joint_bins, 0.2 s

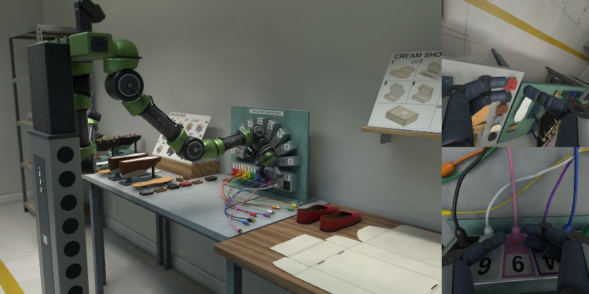R joints 9 40 62 -34 -85 -103, 723 -371 81, 14 7 -99, -10 99 5, 24, tips 0 -21 130, 12 20 130, -12 20 130. L joints 58 -2 133 -37 -79 -144, 228 628 179, -1 38 -92, -23 90 37, 23, tips 0 20 130, 12 -19 130, -12 -19 130. Torso joints 597. Base. Camera -635 -1623 564, 64 75 -17, 76 -65 -1

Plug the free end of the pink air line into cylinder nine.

130 120 154 129 114 117 46 128 129 128 128 128 128 128 128 128 119 130 136 148 116 113 47 128 128 128 128 128 128 128 128 128 128 128 128 128
